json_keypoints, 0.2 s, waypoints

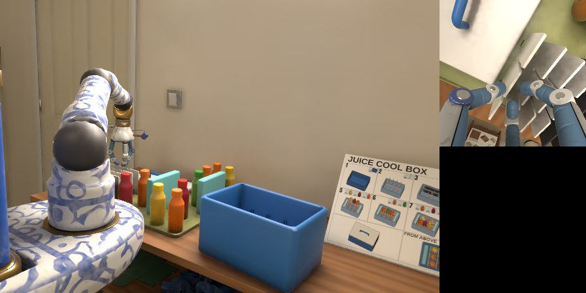R 547 404 126, 0 1 -100, -100 -1 0, 22, tips 0 -19 147, 17 10 147, -17 10 147. Base. Camera -399 -626 493, 84 51 -20, 53 -85 6
{"arm": {"points": [546.9, 402.7, 245.7, 567.9, 403.9, 125.7, 525.6, 403.3, 125.8], "thumb": [0.0, -19.2, 146.5], "index": [16.6, 9.5, 146.6], "middle": [-16.5, 9.5, 146.6]}, "base": [0.0, 0.0, 0.000]}

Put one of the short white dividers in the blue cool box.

{"arm": {"points": [546.5, 401.9, 226.4, 563.6, 403.1, 106.4, 529.6, 402.6, 106.4], "thumb": [0.0, -15.2, 145.5], "index": [11.5, 6.5, 144.5], "middle": [-11.5, 6.5, 144.6]}, "base": [0.2, 0.1, 0.000]}
